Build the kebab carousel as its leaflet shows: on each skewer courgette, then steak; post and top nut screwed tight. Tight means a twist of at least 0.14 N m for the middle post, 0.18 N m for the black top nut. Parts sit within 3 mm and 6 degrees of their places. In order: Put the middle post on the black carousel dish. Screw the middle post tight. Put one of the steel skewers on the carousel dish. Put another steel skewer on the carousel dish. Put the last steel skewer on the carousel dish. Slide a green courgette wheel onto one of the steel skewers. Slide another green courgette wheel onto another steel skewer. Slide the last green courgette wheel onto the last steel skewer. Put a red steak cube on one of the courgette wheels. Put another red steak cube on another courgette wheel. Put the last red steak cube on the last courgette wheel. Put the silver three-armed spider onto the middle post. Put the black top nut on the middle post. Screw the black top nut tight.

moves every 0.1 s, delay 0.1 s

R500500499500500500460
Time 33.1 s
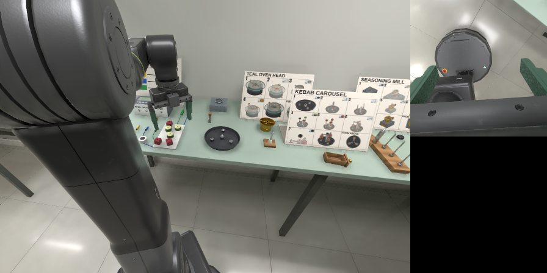C540 R472591378500600500588500547110e470511288 E472540

R500495499500500500460
R500488500500500500460
R499485500500500500460
R499487499500500500460
R500491499500500500469
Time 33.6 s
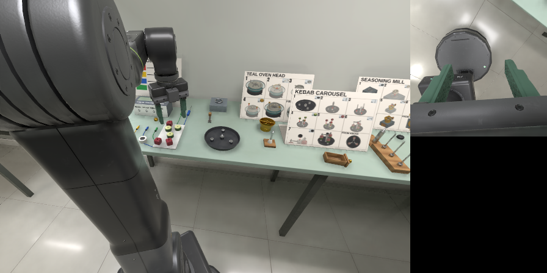C540 R472586378500600500588500547048e470511287 E472540

hold
hold
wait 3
B500497499
B500493497
B499488495
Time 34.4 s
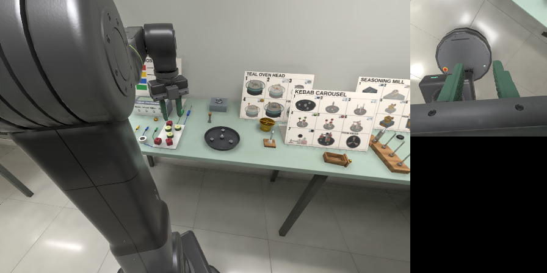C540 R472585378500600500588500547038e471511288 E472540

B499483494
B499478492
B499473490
B499469488
B499464487
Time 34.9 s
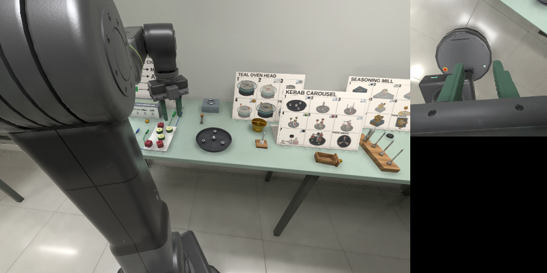C540 R472585378500600500588500547038e473511288 E472540

B498460485
B498456484
B498453482
B497449481
B497445479
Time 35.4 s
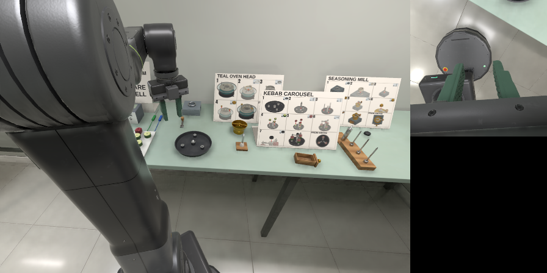C540 R472585378500600500588500547038e474511288 E472540

B497442478
B497439477
B496437476
B496434475
R500499499 B496432475
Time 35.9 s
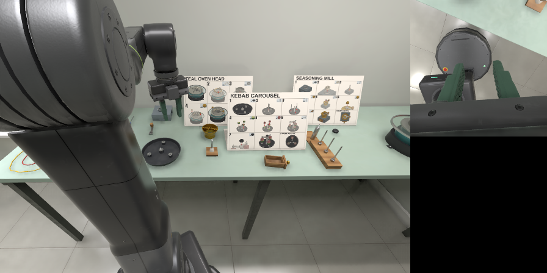C540 R472585378500600500588500547038e474511289 E472540

B496430474
B496429473
B496427473
B496426473
B495426472
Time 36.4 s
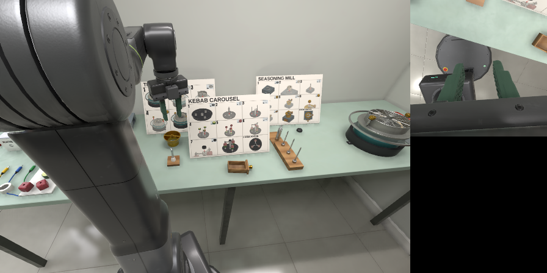C540 R472585378500600500588500547038e475511289 E472540

B495426472
B495426472
B496426472
B496427472
B496428473
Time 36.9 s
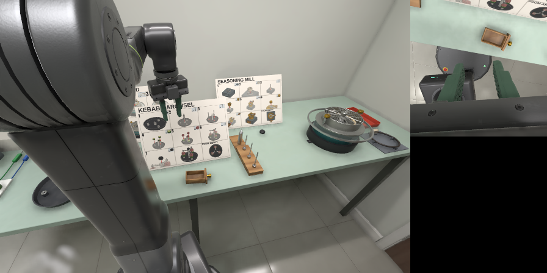C540 R472585378500600500588500547038e474511289 E472540

B496429474
B496431474
B496433474
B496435475
B497437477
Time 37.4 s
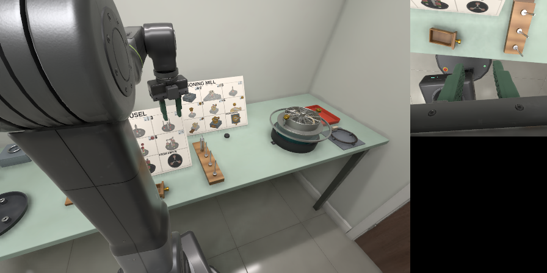C540 R472585378500600500588500547038e474511289 E472540

B497440478
B497444479
B497447480
B497450481
B498454483
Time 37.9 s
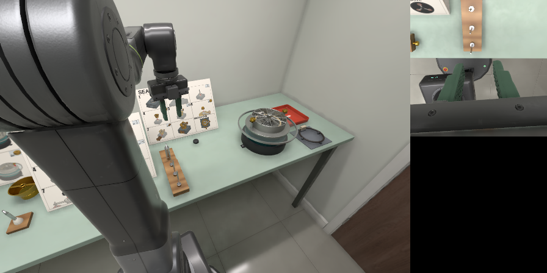C540 R472585378500600500588500547038e473511288 E472540

B498458484
B498462486
B498467487
B499471489
B499475491
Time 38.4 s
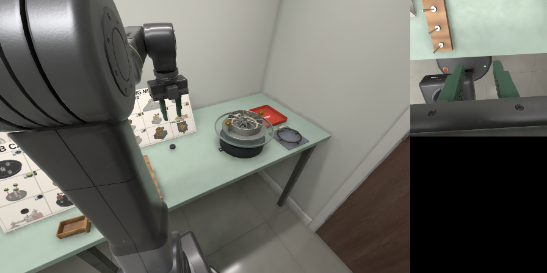C540 R472585378500600500588500547038e471511288 E472540

B499480493
B499485494
B500490496
B500495498
hold
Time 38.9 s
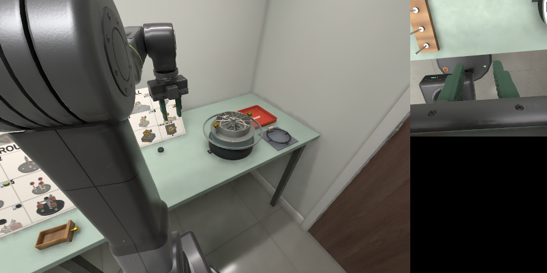C540 R472585378500600500588500547038e470511287 E472540

hold
hold
hold
E502501
E519507
E548517
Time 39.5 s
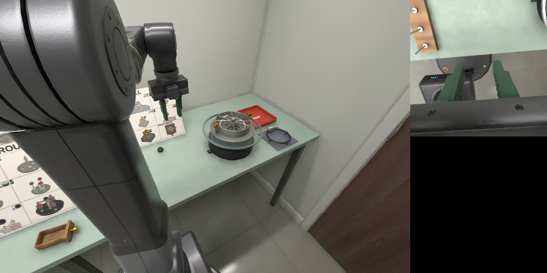C540 R474585379500600500589500545038e471511288 E473540

E578528
E595534
E590532
E564523
hold
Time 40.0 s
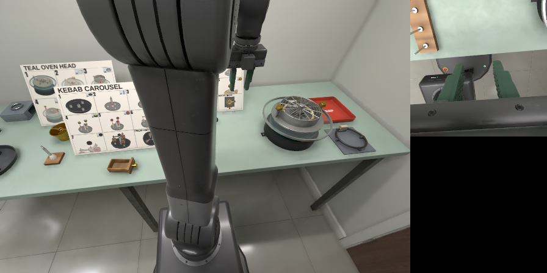C549 R538582377500600500600500504038e497509295 E497549

hold
hold
hold
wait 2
R491505505500496500500
R482510511500492500500
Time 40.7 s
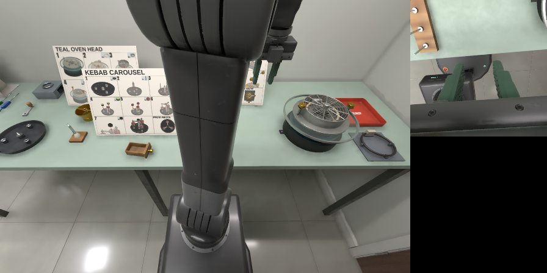C550 R544582375500600500600500500038e500508296 E500550

R472516517500489500500
R466520521500486500500
R462522523500484500500
R461522524501484500500
R461522524501484501500
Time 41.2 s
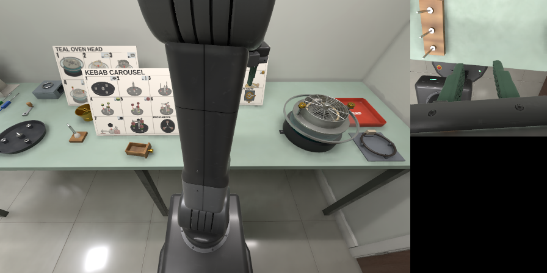C550 R528592386501600500597499524038e500509303 E500550

R462522524500483501500
R462522524500483500500
R461522524501484500500
R461522524501484501500
R462523524500484501500
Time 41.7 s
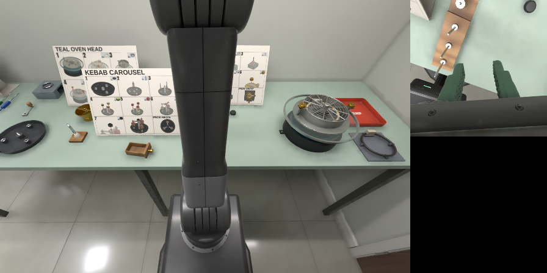C550 R507604399501600500585500553038e496511316 E500550

R465523522500485501500
R470523519501487501500
R481521512501492500500
R491518504500496500500
R498510500
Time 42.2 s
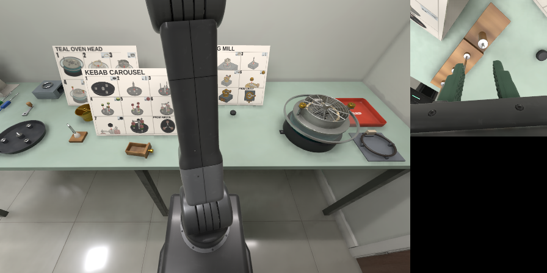C550 R492617409501600500571500571038e491515328 E500550

hold
hold
hold
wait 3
R501499498
hold
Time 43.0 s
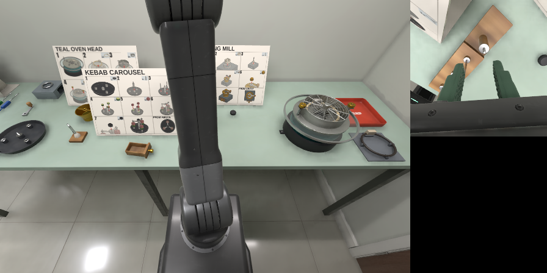C550 R492619409500600499570500571038e491515328 E500550

hold
hold
R502510500501500500500
R504522501
R506532502
R506536502
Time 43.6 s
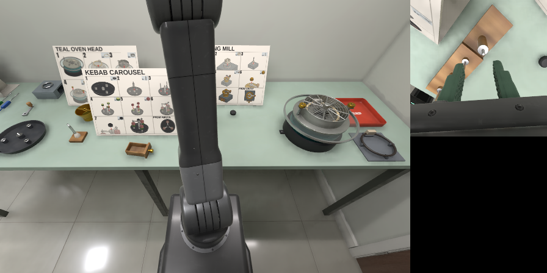C550 R493625410500600500570500571038e491517333 E500550

R504534501
R502530500
R501528499
R500528498
R500524499
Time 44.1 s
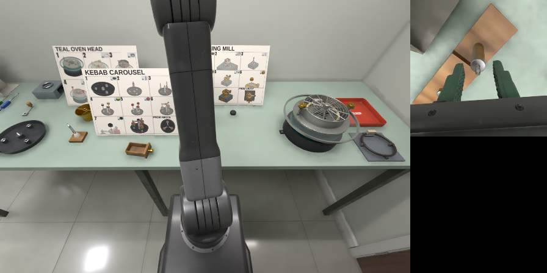C550 R494643410500600500570500571038e490522343 E500550

R500519499
R500511499
hold
hold
hold
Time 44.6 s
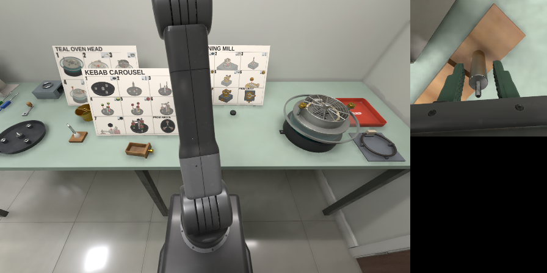C550 R494650410500600500570500571038e489524347 E500550

R500499499500500500462
hold
hold
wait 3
R501494499
R501484498
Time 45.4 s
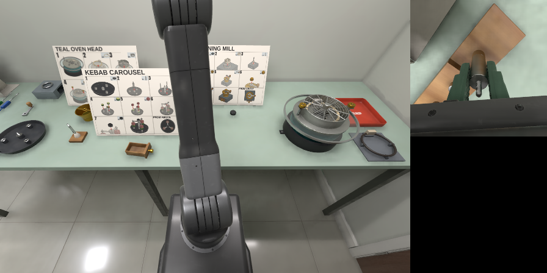C550 R494650410500600500570500571021e489524346 E500550

R500472496
R500461493
R500454490
R500452489
R500452488
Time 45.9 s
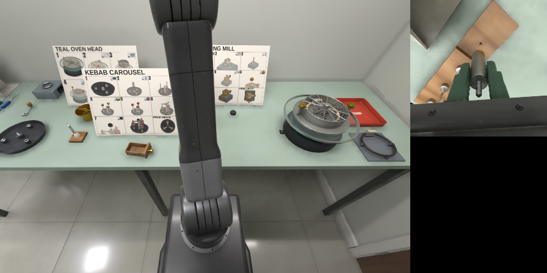C550 R494631407500600500570500571021e491516331 E500550

R501452488
R501457483
R501465476
R500476474
R500487478
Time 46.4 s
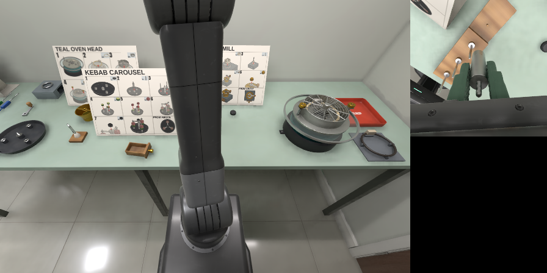C550 R494609398500600501570499571021e494511313 E500550

R500496485
hold
hold
R500499500
hold
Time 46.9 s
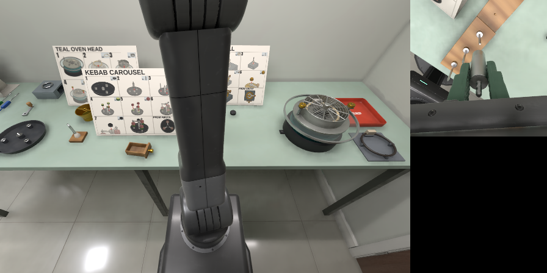C550 R494608393500600500570500571021e495510309 E500550

B500502500
B500506500
R500499499 B500513500
B500521500
B499529500
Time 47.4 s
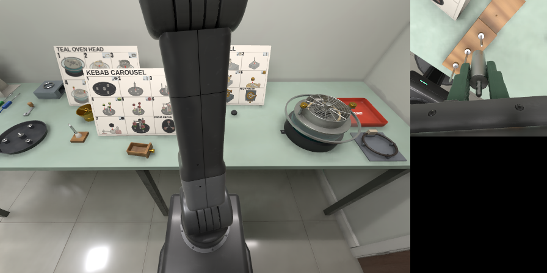C550 R494608393500600500570500571021e493510309 E500550

B499535500
B499541500
B499547500
B499552501
B499557501
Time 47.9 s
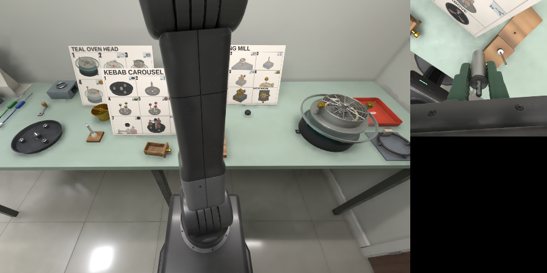C550 R494608393500600500570500571021e492510309 E500550

B499561500
B499565500
B499567500
B499569500
B498571500
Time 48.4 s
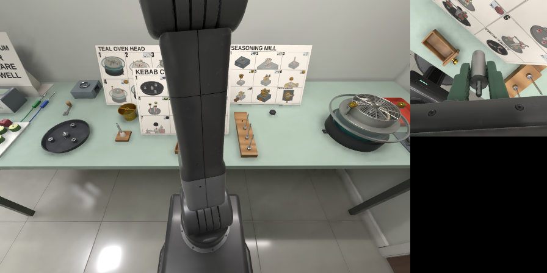C550 R494608393500600500570500571021e491510309 E500550

B498572501
B499572501
B499571500
B499569500
B498566500
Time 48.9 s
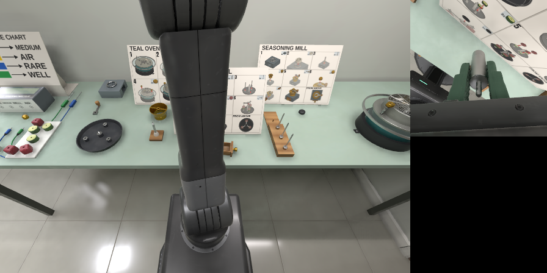C550 R494608393500600500570500571021e491510309 E500550

B498563500
B499560500
B499556501
B499550501
B499545500
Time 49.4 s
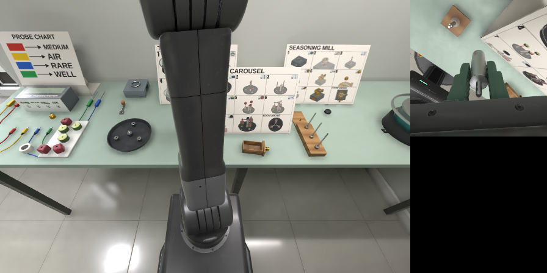C550 R494608393500600500570500571021e493510309 E500550

B500539500
B500533500
B499526500
B499519500
B500511500
